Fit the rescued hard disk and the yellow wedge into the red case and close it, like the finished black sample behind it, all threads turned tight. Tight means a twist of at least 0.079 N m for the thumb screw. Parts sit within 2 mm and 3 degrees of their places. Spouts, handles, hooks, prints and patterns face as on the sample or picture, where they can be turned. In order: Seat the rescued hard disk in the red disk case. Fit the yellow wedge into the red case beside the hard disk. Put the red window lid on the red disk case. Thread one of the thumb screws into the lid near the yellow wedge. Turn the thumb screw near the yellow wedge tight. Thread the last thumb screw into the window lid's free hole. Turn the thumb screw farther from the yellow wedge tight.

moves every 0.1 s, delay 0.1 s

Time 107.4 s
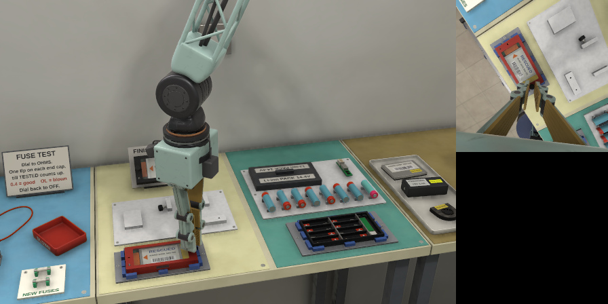C528 R477682488500600500542500591013e534495473

hold
R500500500500517500500
R500500500500534500500
R500500500500542500500
R500500500500541500500
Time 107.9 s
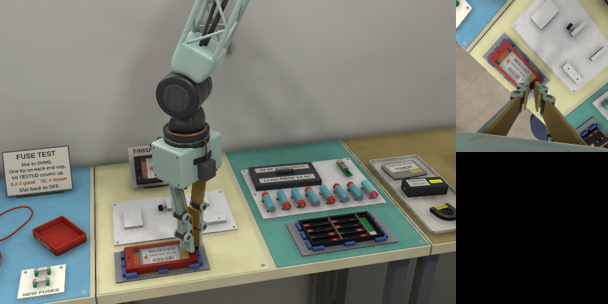C528 R477682488500600500569500573013e534495472

R500500500500541500500
R500500500500541500500
R500500500500541500500
R500500500500541500500
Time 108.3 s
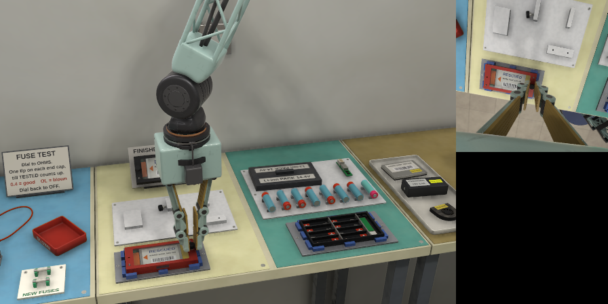C528 R477682488500600500598500520013e534495472

R500500500500541500500
R500500500500541500500
R500500500500541500500
R500500500500542500500
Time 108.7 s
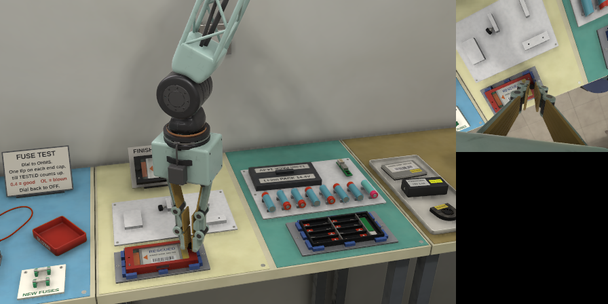C528 R477682488500600500592500461013e534495472

R500500500500542500500
R500500500499541500500
R500500500499541500500
R500500500500541500500
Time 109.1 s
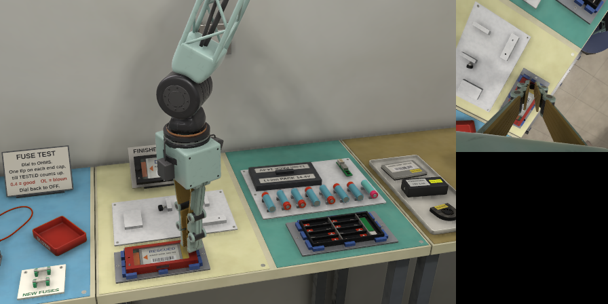C528 R477682488500600500552500415013e534495472

R500500500500541500500
R500500500500541500500
R500500500500542500500
R500500500500541500500
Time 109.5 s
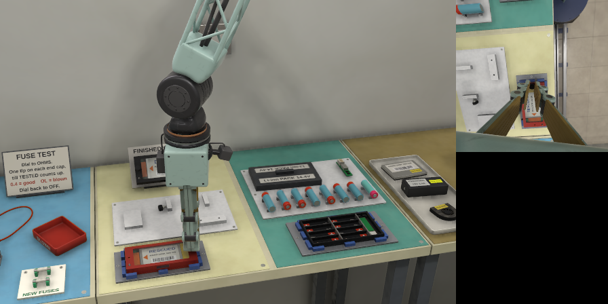C528 R477682488500600500494500400013e534495472

R500500500499541500500
R500500500499541500500
R500500500500541500500
R500500500500542500500
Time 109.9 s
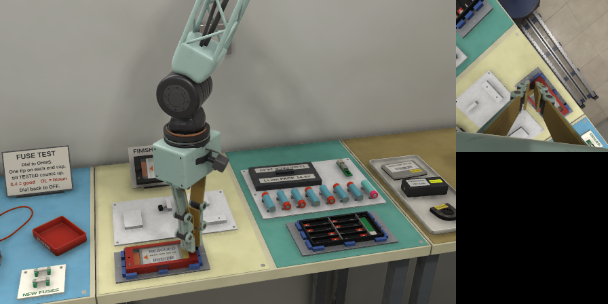C528 R477682488500600500438500422013e534495472

R500500500500541501500
R500499500499541501500
R500499500499541500500
R500500500499542500500
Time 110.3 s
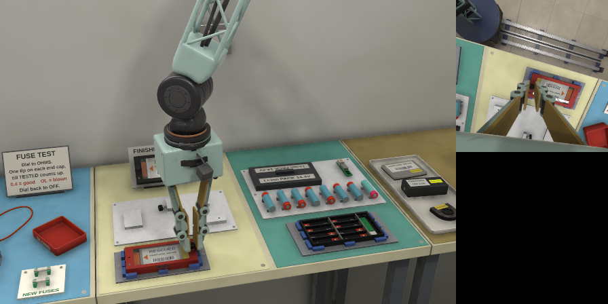C528 R477682488500600500402500479013e534495472

R500500500500541501500
R501499500500541501500
R500499500500541500500
R500499500500541500500
